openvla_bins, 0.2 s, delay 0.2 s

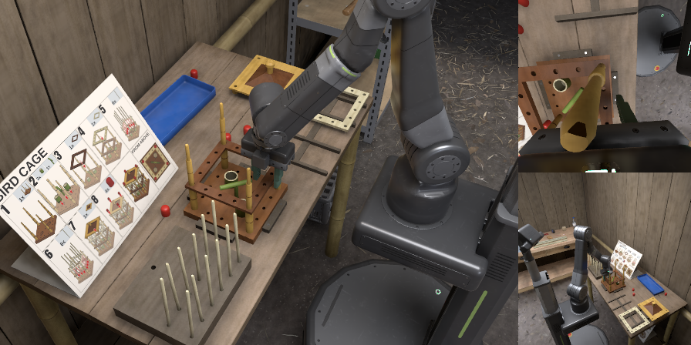R 19 13 1331, -1 66 75, 89 34 -30, 42. Base. Camera 1081, 0 -67 -75

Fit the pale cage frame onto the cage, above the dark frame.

134 99 114 128 128 128 98 128 128 128
